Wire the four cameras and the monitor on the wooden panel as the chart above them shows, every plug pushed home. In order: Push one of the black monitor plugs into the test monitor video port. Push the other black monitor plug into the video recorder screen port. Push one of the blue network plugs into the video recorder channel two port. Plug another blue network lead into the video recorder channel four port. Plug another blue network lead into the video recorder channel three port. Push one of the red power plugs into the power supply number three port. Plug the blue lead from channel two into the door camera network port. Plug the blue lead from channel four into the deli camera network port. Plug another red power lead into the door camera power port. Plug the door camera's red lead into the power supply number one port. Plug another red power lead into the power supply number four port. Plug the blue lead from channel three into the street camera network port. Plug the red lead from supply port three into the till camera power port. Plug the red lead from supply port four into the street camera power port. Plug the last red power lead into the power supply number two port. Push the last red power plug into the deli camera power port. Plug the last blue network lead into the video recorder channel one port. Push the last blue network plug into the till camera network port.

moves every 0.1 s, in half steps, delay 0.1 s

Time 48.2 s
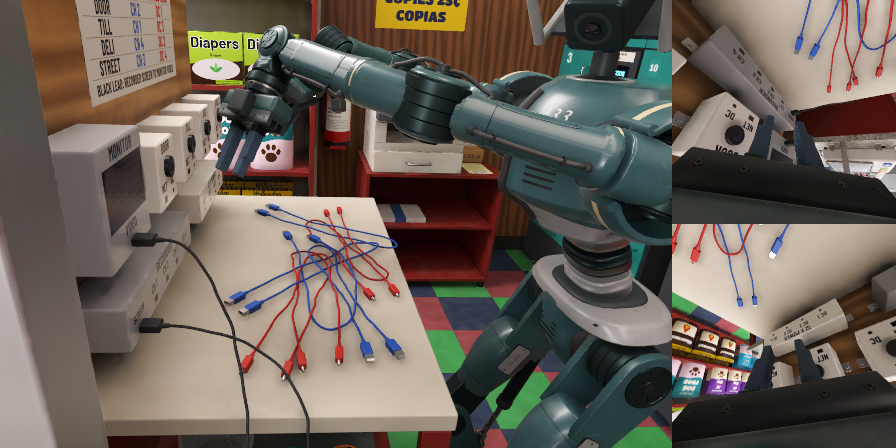C522 R472552505447582522461500408030e544523552 L459554428465582455580500440029e531521401

L500556500
L500572500
L501582503
L501584503
L501584503
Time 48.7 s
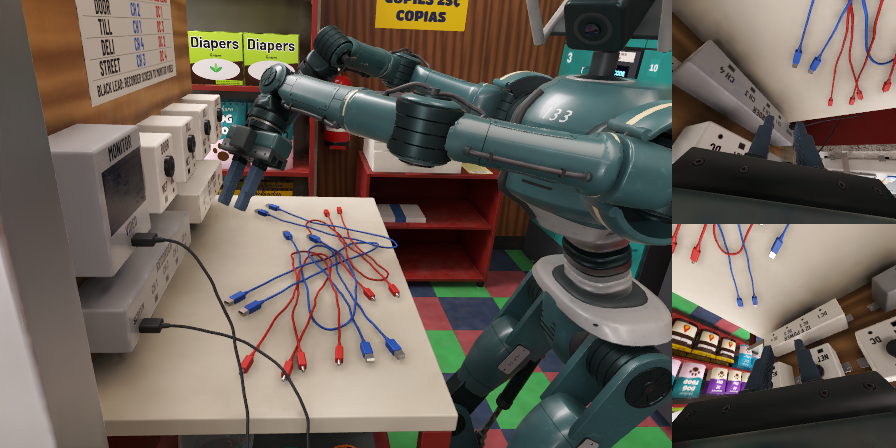C522 R471552505447582522462500408030e544523552 L459571428465582454580500440029e529529398

L502586501
L502582501
L501574503
L501564503
L499544502
